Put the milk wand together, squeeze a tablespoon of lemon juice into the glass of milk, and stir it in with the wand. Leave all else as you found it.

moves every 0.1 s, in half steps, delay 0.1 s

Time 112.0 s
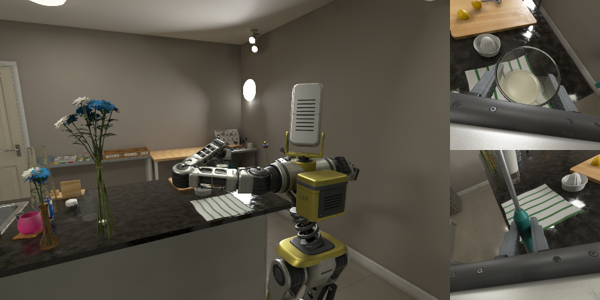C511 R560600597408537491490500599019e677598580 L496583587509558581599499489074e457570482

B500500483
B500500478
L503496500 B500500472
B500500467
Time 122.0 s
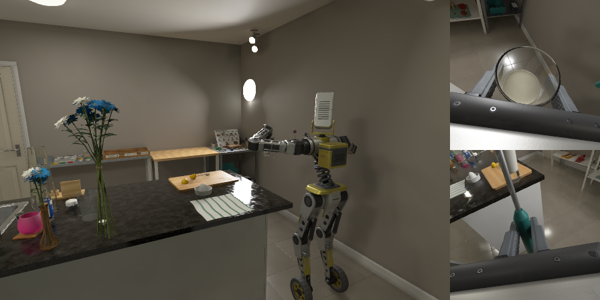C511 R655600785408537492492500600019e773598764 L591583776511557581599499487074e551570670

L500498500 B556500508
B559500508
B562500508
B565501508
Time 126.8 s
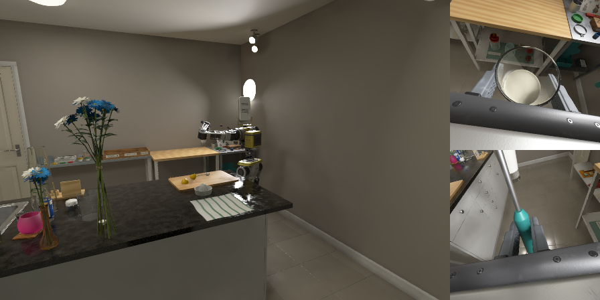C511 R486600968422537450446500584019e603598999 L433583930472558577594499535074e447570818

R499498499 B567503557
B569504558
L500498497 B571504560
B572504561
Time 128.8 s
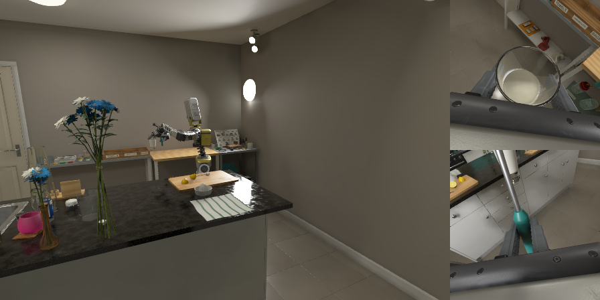C511 R316600924484537409402500517019e368598999 L309583860424558531538499593074e400570795

R503500503 B527501522
B521500518
L501496504 B516500514
B510500509
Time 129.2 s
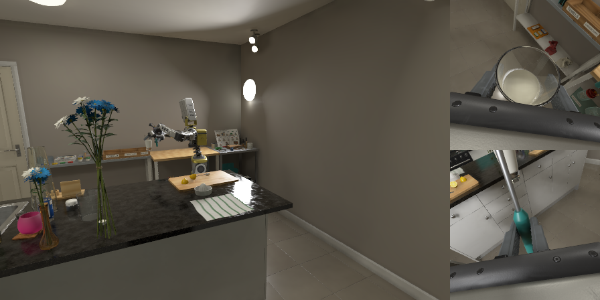C511 R305601916490537408401500511019e348598999 L302583850423558526532499595074e397570791

R501498501
B502500503
B504500508
B508500516
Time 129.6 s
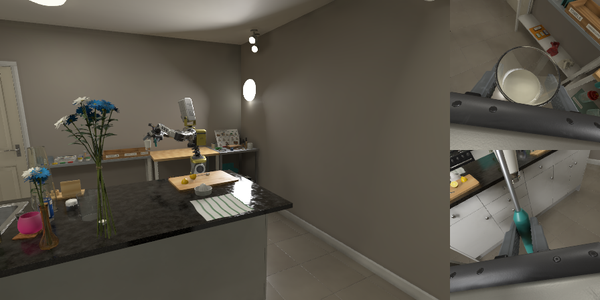C511 R304600913492537408400500509019e342598999 L301583848422557525530500596074e397570790

B511500524
L501498499 B515500531
L503498497 B518501537
R500500497 B521501543
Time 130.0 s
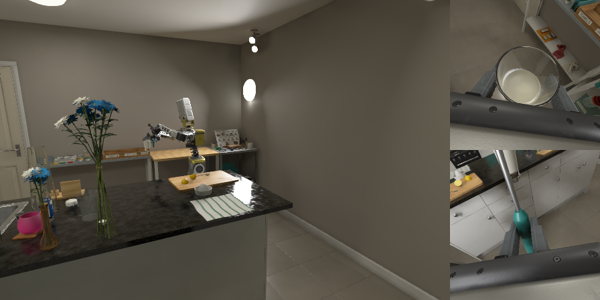C511 R299600904499537407400500501019e332598999 L302583839420557519522500597074e401570788

B523501549
B526501555
B528501560
L501498499 B530502565
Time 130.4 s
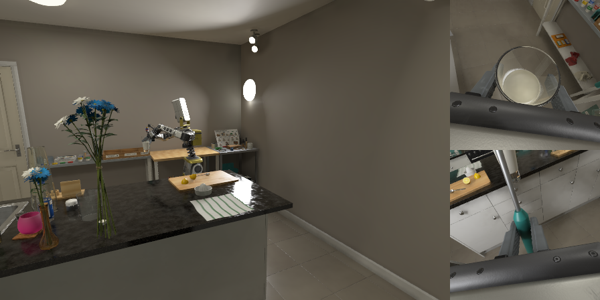C511 R293600882513537408401500486019e308598999 L306583819418558506507499600074e411570785

B533502569
B535502573
B536503576
B536503579
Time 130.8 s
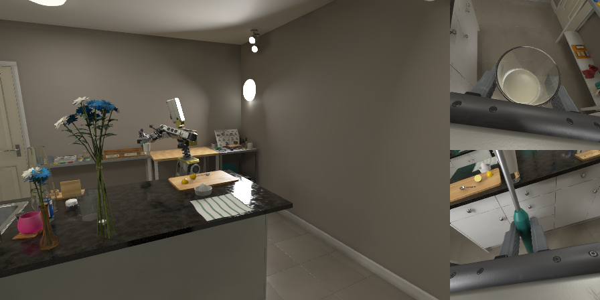C511 R290600852533537413406500465019e279598974 L316583793419558488485499599074e426570783

B537503581
B538503582
B539503582
B539503582
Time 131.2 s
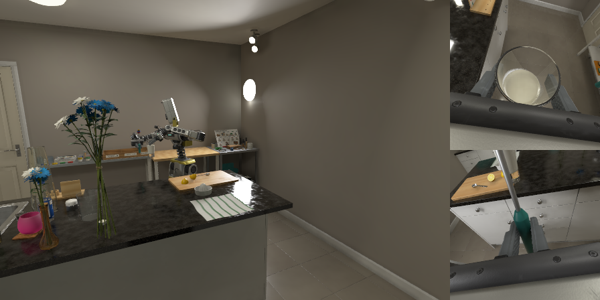C511 R296600814556537426420500440019e250598923 L338583764426558466458499591074e448570786

B538503582
B538503580
B537502578
B536502576
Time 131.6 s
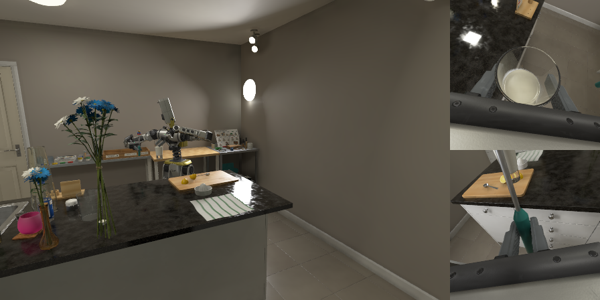C511 R307600786571537440435500424019e240598888 L359583746435558451439499579074e461570790

B534502573
R501498501 B532503569
B530502565
B528502560
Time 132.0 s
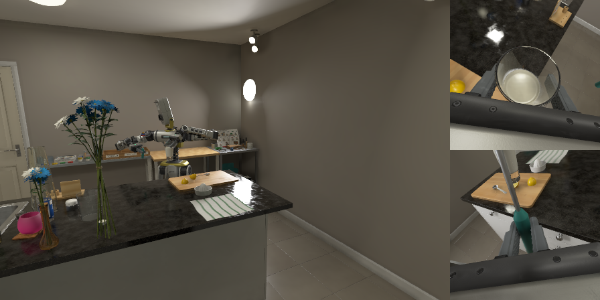C511 R328600758583537459456500410019e238598835 L388583733449558436422499562074e477570802

B526501554
B523501549
B520501543
B517501537
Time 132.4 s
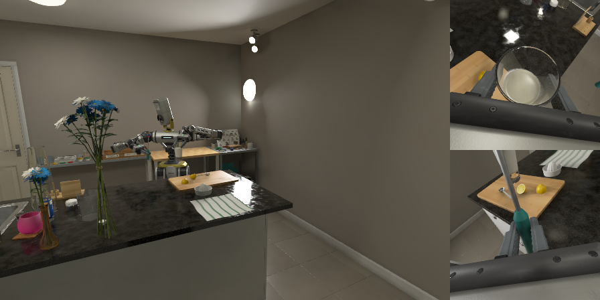C511 R342600745588537471468500405019e241598812 L405583728458558430414499551074e482570808

R499498501 L499496501 B514500530
B511500523
R496500501 B507500515
L497496503 B504500508
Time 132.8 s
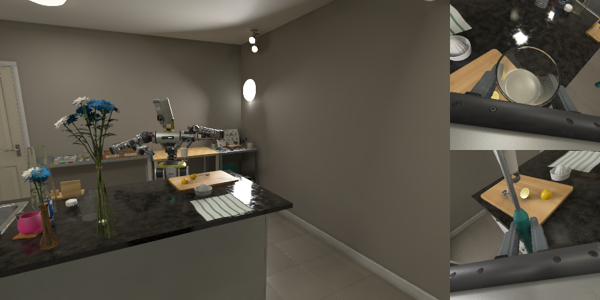C511 R351600738590537478477500403019e246598794 L415583727464558426410499543074e486570813

L497496503
R499498501
hold
hold
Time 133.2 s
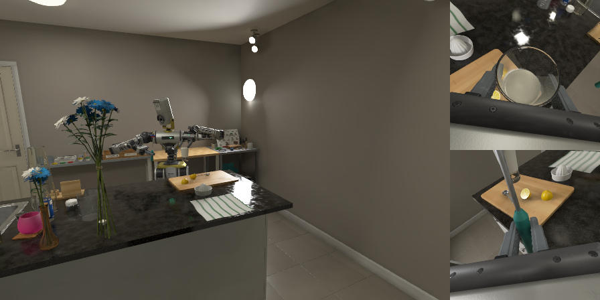C511 R352600738590537479477500403019e247598792 L416583727465558426410499543074e487570814

hold
L483508483
L467520462
L450532442
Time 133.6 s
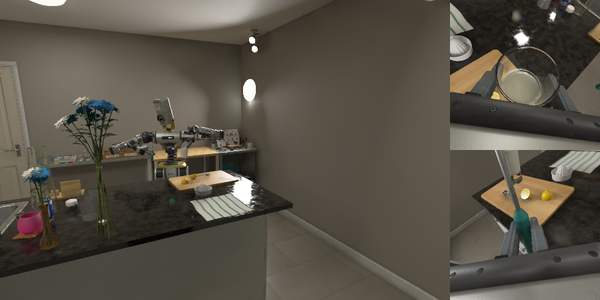C511 R352600738590537479477500403019e247598792 L414585724465558426410499543074e486570812

L439538431500498500500
L433540425
L432542424
L433540423e436514428
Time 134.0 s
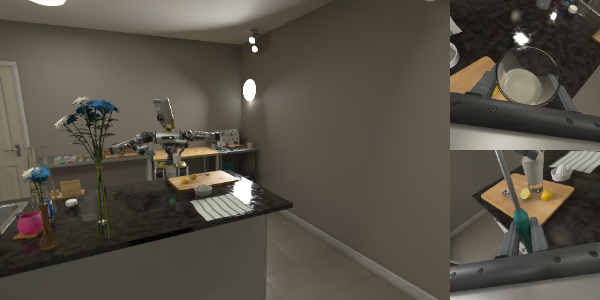C511 R352600738590537479477500403019e247598792 L401593708466558426409499542074e477572795

L435542424499498499500e428512431
L433540425e425516437
L435542427e421518444
L440544430499498501500e421522452
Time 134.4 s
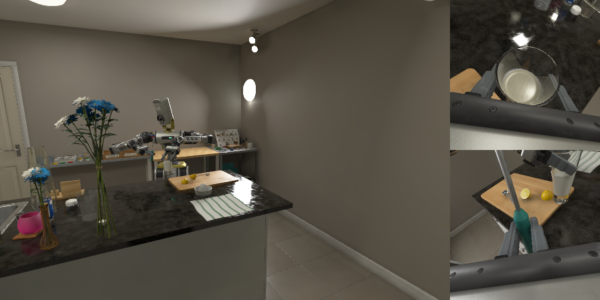C511 R352600738590537479477500403019e247598792 L386604691466558426409500541074e461576780

L449550438e429522464
L467560459e449530478
L486562477e469536489
L497550492e484528496
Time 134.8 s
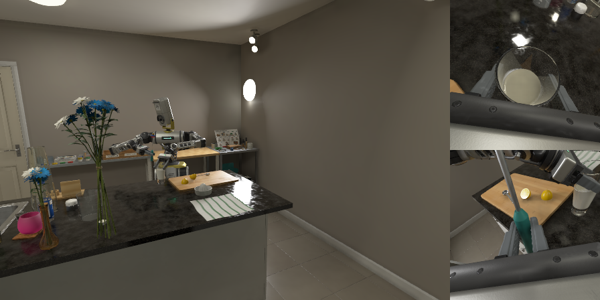C511 R352600738590537479477500403019e247598792 L377618678467557425408500540074e445584771

L500536500e493520499
L501518501e501506501
L500506503e499504499
L501500501e499504499
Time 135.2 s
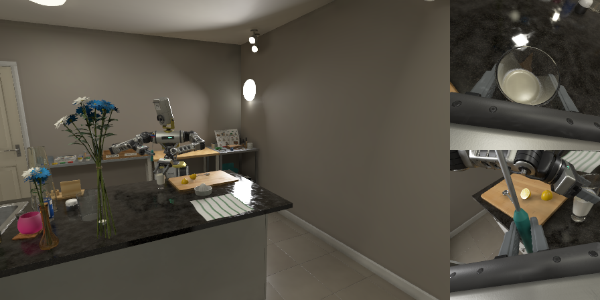C511 R352601738590537479477500403019e247598792 L377624678467557425408500540074e445586771

hold
hold
hold
L501500501500500500523
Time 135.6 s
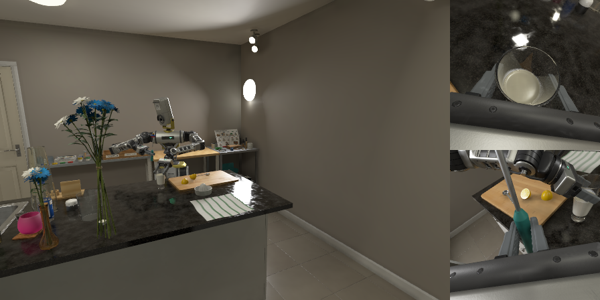C511 R352600738590537479477500403019e247598792 L377624678467557425408500540074e444587771

hold
hold
L500504500
hold
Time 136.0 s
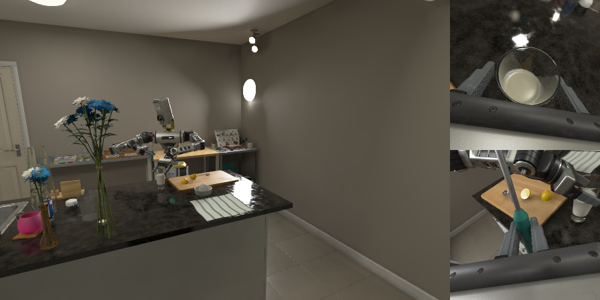C511 R352600738590537479477500403019e247598792 L377624678467557425408500540097e445587771

hold
L503498508
L509494520
L516490532
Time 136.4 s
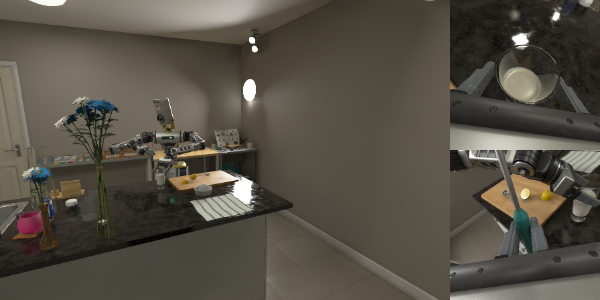C511 R352600738590537479477500403019e247598792 L377624679467557425408500540097e445587771

L521486547
L527478558
L531464565
L531466554500492500500e547480527
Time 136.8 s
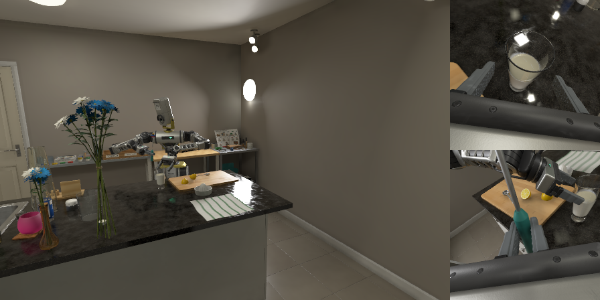C511 R352600738590537479477500403019e247598792 L382620691467557425408500540097e455586776

L531482531503478500500
L530496510503468500500
L528504503503464500500
L528506503503464500500
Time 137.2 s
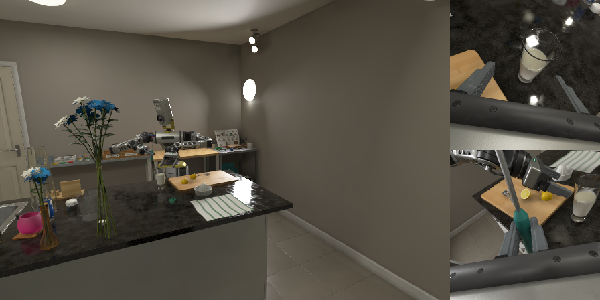C511 R352600738590537479477500403019e247598792 L389616697481558421403499523097e460584779

L530506501503464500500
L528508503503464500500
L528508503503464500500
L528510503503464500500
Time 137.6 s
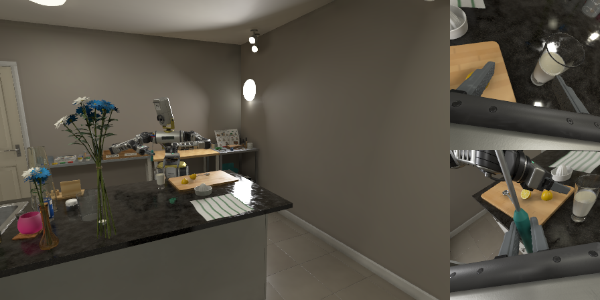C511 R352600738590537479477500403019e247598792 L396618697505560420400499492097e456586777

L527512504503464500500
L528512506503464500500
L528512506503464500500e476500487
L527514507503464500500
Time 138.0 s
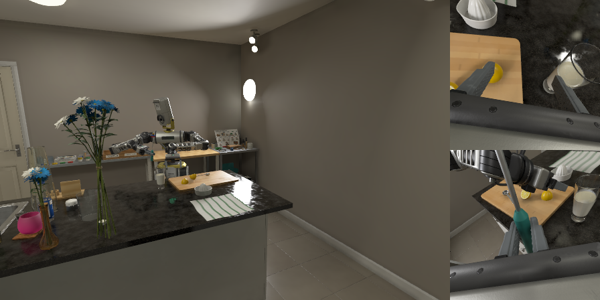C511 R352600738590537479477500403019e247598792 L402621699527562426406499465097e451587774

L528516506503464500500e473500487
L527518507503464500500e473492487
L527516507503464500500e472484486
L527518507503464500500e473484487
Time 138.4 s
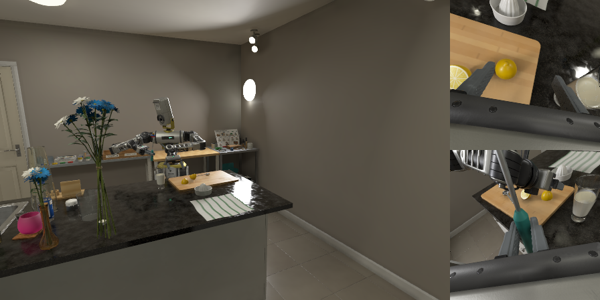C511 R352600738590537479477500403019e247598792 L408624700543563436417499444097e447587772

L525520508503464500500e470486487
L523516508501468501500e476488490
L517512506501476501500e482492493
L511506503500486500500e490494496
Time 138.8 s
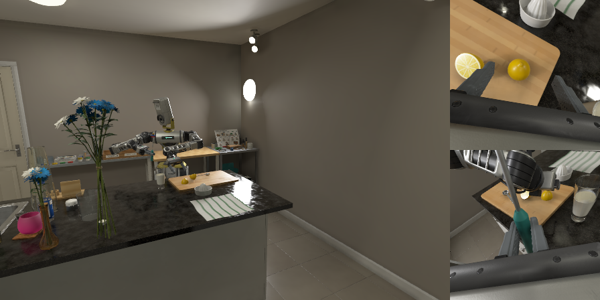C511 R352600738590537479477500403019e247598792 L413628702558564449434500425097e441584769

hold
hold
hold
hold
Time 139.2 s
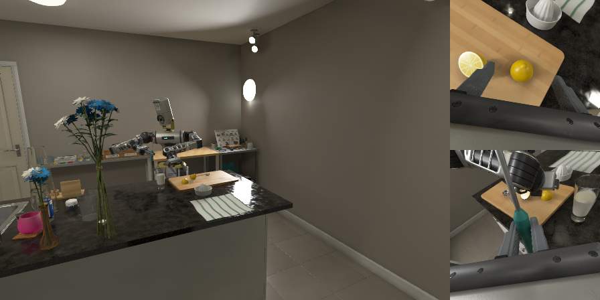C511 R352600738590537479477500403019e247599792 L414628702560564452437500422097e440583769

L507514493501500501481e500498500
L517530486e499494499
L524542482
L524546479
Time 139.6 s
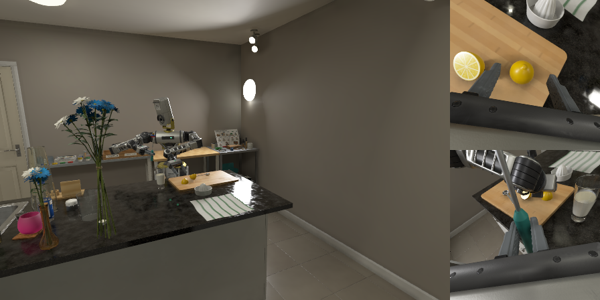C511 R352600738590537479477500403019e247598792 L416632700560564452438500422078e440582769

L524544482
L518538484
L517532486
L515532487
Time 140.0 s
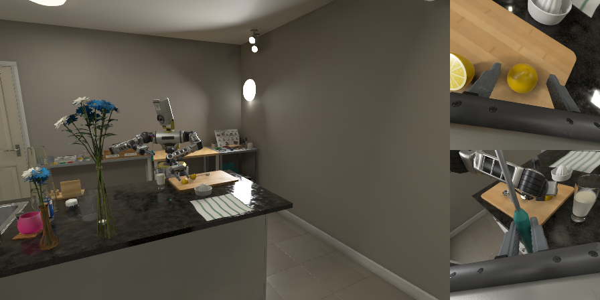C511 R352600738590537479477500403019e247599792 L422642695560565452438500422078e439587769

L513524490
L508516494
L503508497
hold
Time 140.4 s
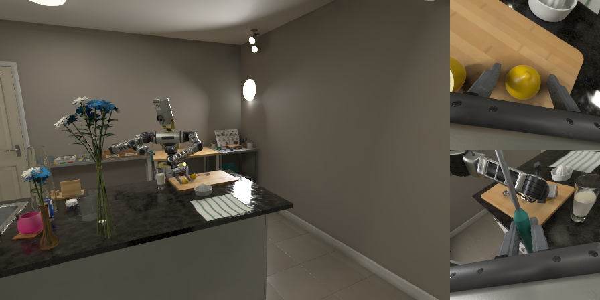C511 R352600738590537479477500403019e247599792 L424646694559565452437500422078e439589770

L500500500
hold
L500500500500500500474
hold
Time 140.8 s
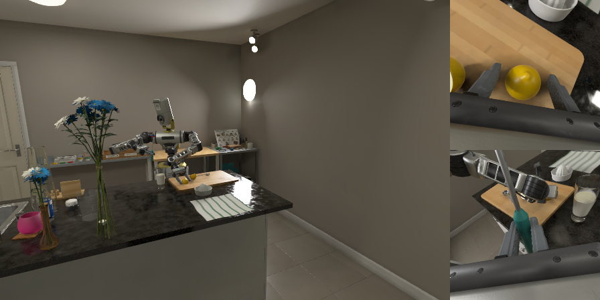C511 R352600738590537479477500403019e247599792 L424647694559565452437500422064e439590770

hold
hold
hold
hold
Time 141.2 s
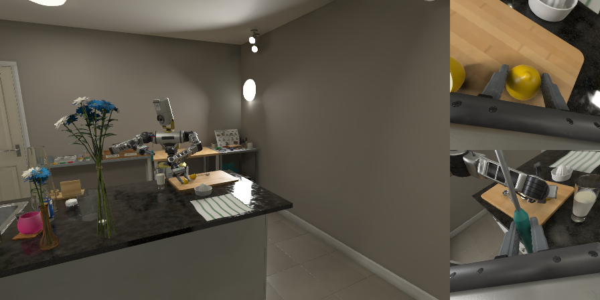C511 R352600738590537479477500403019e247599792 L424647694559565452437500422054e439590770

L500498500
L500486500
L500470500
L500456500
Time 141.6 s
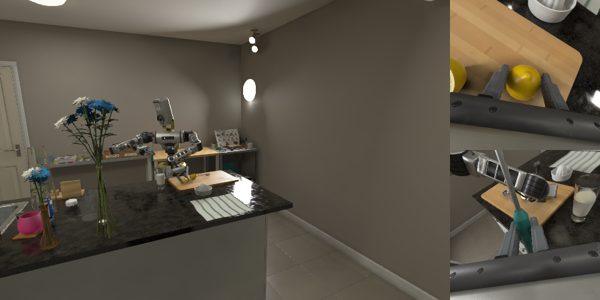C511 R352600738590537479477500403019e247599792 L424643694559565452437500422054e439588770

L497448500500502500500
L490448496500512500500
L484456493500524500500
L482462490499532499500
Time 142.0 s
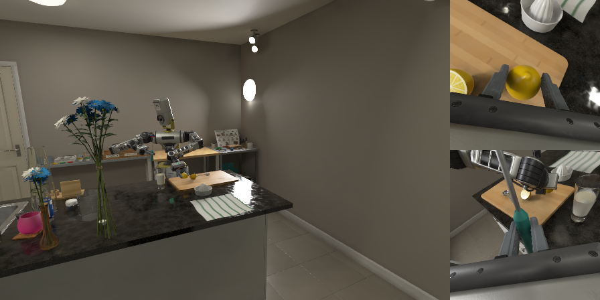C511 R352600738590537479477500403019e247599792 L422634693556565448432500426054e442584770

L479466490499534499500
L476468490500536500500
L474468489500536500500
L476468490500534500500
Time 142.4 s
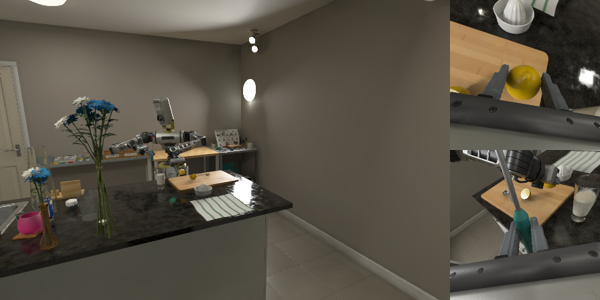C511 R352600738590537479477500403019e247599792 L417625691539564434414500450054e450578773

L475468492500534500500e526478514
L475470492500536500500e526476514
L475472492500536500500
L475472492500536500500
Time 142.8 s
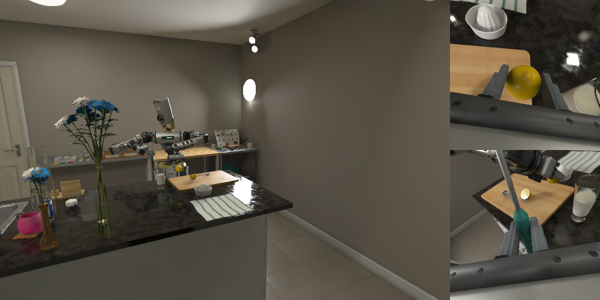C511 R352600738590537479477500403019e247598792 L412620689522564426404500471054e454574775

L476470493500536500500
L475472494501534501500
L475474494501534501500
L475476494500536500500
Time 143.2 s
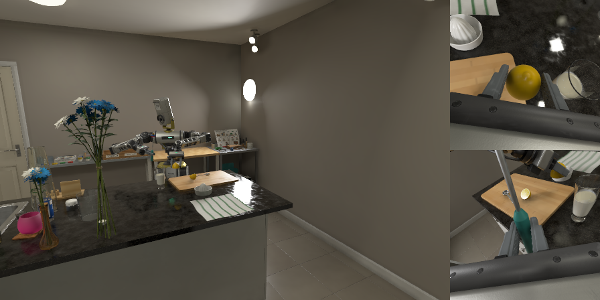C511 R352600738590537479477500403019e247598792 L406613687502565424400500498054e458572777

L475476494500536500500
L475476494500536500500
L476476496499534501500
L475478497499534501500e503490503
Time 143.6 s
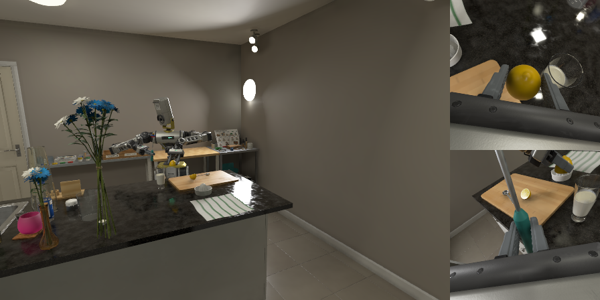C511 R352600738590537479477500403019e247598792 L400608686481565426403500525054e460570779

L475480497500536500500
L470482496500536500500
L463484495500534500500
L452492489499522499500
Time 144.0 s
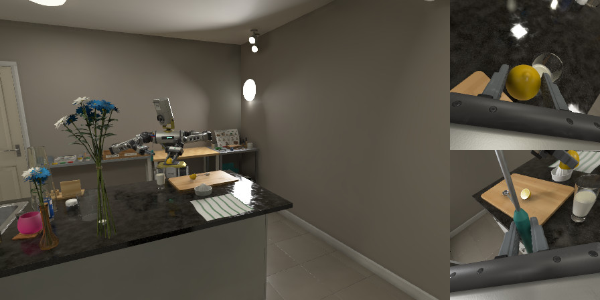C511 R352600738590537479477500403019e247598792 L394604685462564434413499550054e460569779

L442502485
L436508482
L442510482
L459508487
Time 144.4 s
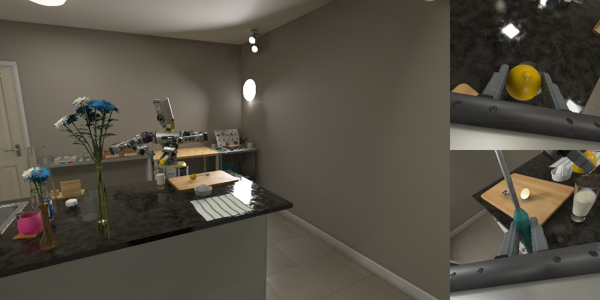C511 R352600738590537479477500403019e247598792 L381604681458564436417500555054e451570774

L477506494
L492502497
hold
hold
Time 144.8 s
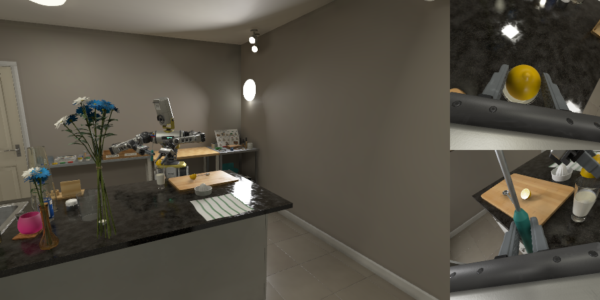C511 R352600738590537479477500403019e247598792 L377605680458564436416500555054e446571771

hold
L501500501500500500490
L500500500500500500490
L500500500500500500490
